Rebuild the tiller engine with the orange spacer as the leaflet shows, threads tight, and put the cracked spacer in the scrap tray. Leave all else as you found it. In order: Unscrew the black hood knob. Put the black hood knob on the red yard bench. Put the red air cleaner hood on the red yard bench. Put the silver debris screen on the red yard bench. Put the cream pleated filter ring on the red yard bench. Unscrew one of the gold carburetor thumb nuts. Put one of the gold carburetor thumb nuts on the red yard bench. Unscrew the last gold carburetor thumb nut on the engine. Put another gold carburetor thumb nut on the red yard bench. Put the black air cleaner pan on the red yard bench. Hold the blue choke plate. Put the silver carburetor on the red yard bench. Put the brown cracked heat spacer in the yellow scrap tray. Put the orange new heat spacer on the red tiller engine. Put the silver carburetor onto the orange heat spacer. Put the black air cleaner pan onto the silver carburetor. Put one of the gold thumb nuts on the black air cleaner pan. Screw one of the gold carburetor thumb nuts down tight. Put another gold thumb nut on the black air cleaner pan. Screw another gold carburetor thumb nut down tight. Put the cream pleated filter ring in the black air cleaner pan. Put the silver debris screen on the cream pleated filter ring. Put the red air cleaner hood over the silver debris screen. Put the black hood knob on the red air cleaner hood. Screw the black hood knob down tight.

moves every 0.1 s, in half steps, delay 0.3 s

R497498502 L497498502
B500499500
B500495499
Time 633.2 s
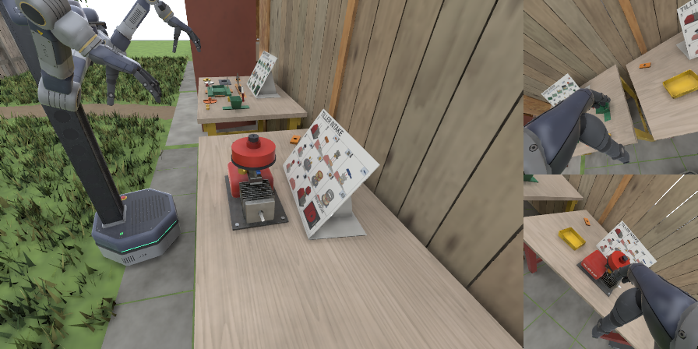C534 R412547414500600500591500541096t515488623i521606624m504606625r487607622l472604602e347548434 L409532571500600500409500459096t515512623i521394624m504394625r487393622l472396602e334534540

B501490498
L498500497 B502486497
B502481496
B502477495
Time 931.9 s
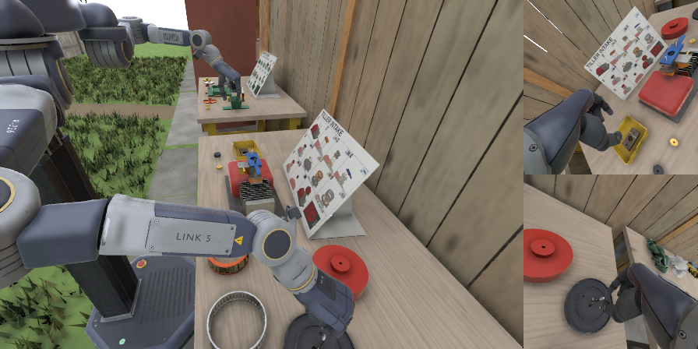C534 R531618305499600500596501473004t516532623i516559624m506543573r490540565l479539558e435539287 L469569499500600500403500522022t515479624i516428625m506457574r490460566l479460559e369511529

R499508498e508502505
R498504501e507496503
hold
hold
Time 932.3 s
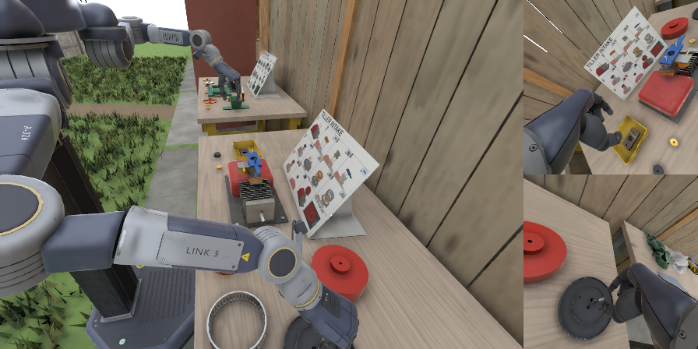C534 R533624302500600500596500470010t515529624i515565625m506543574r490540566l479539559e437543289 L469569499500600500403500522022t515479624i516428625m506457574r490460566l479460559e369511529

R497510499
R497522499
R497524499
R497520499
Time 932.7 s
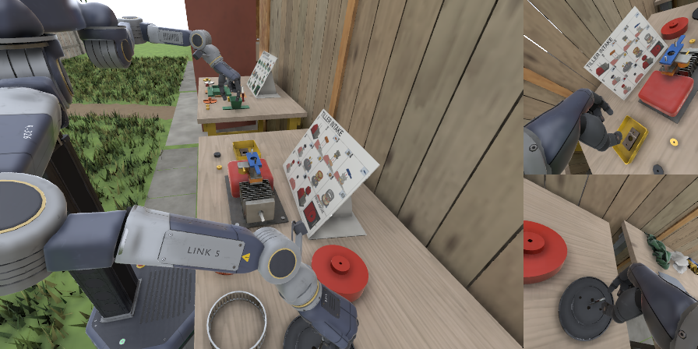C534 R533624302500600500596500470010t515528624i515565625m506543574r490540566l479539559e437543290 L469569499500600500403500522022t515479624i516428625m506457574r490460566l479460559e369511529

R497520499
R498520501
R498516501
R498512501t500504500i500497500
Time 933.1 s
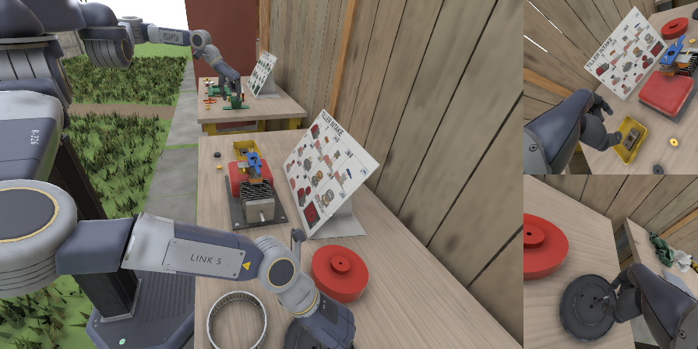C534 R533630302500600500596500470010t515528624i515565625m506543574r490540566l479539559e438546291 L469569499500600500403500522022t515479624i516428625m506457574r490460566l479460559e369511529

R498508501t500505500i500496500
Ri500496500
R497500499t500504500i500495500
Rt500503500i500496500
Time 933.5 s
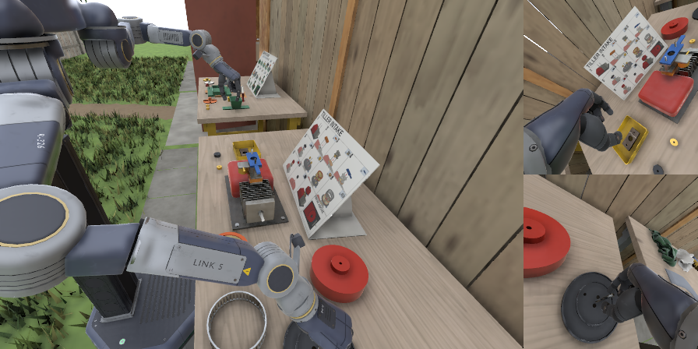C534 R533633302500600500596500471008t515530624i515563625m506543574r490540566l479539559e438548292 L469569499500600500403500522022t515479624i516428625m506457574r490460566l479460559e369511529

Rt500503500i501495500
Rt500503500i501495500
Rt500504500i501495500
Rt500504500i500501500
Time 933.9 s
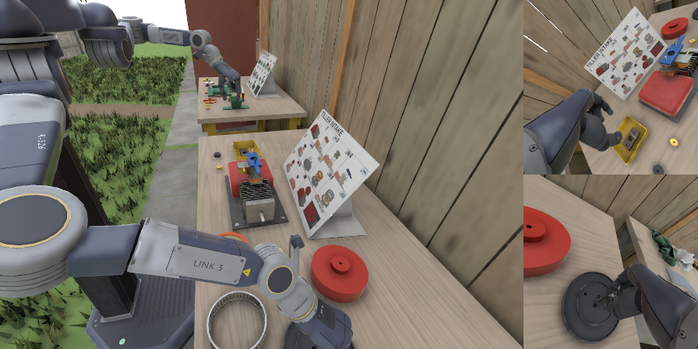C534 R533634302500600500596500470000t515535624i516558625m506543574r490540566l479539559e438549292 L469569499500600500403500522022t515479624i516428625m506457574r490460566l479460559e369511529

Rt500502500i500496499
Rt501505498i501492497m500500498r500500498l500500498
Rt501506498i502491497m500500497r500500497l501500497
Rt501508497i502491497m500500497r500500497
Ri501492498m500500497r500500497l501501498
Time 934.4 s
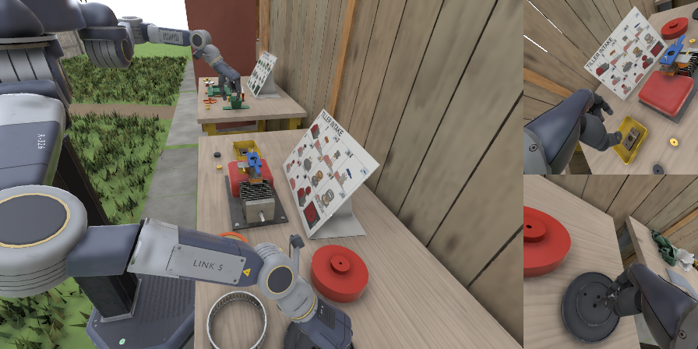C534 R533634302500600500596500470000t515538625i516556626m506543574r490540566l479539559e438549292 L469569499500600500403500522022t515479624i516428625m506457574r490460566l479460559e369511529

R498496501m500500497r500500497l500500498
R500486500m500500497r500500497l500500498
R498474501
R495456510m500500497r500501498l500501498e497474488
R491442523500498500500e497468485
